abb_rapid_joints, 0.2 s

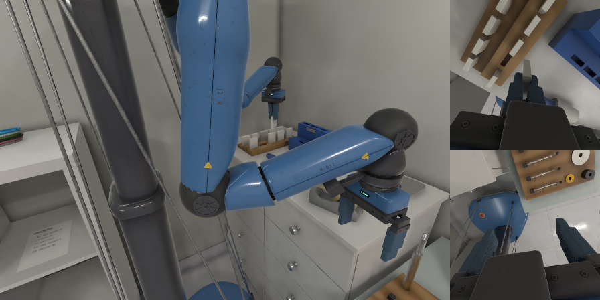R joints 18 -17 129 0 -112 -18, 305 -290 133, 0 0 -100, 0 -100 0, 94. L joints 22 15 101 0 -113 12, 492 385 173, 5 2 -100, 56 -83 1, 11. Torso joints 845. Base. Camera -63 -545 512, 28 86 -42, 94 -34 -7
T_ROB_R: MoveAbsJ [18.3,-17.2,129.1,0.0,-112.0,-18.3], vmax, fine, tool0;
T_ROB_R: g_MoveTo 94.0;
T_ROB_L: MoveAbsJ [22.3,15.5,100.7,-0.3,-113.3,11.7], vmax, fine, tool0;
T_ROB_L: g_MoveTo 11.0;
Set_torso [845.0];
Set_base [0.0,0.0,0.0];

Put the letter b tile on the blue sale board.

T_ROB_R: MoveAbsJ [18.3,-17.1,129.0,0.0,-112.0,-18.3], vmax, fine, tool0;
T_ROB_L: MoveAbsJ [20.0,18.2,98.2,0.3,-113.2,29.9], vmax, fine, tool0;
T_ROB_L: g_MoveTo 0.4;
Set_base [0.1,0.1,0.0];
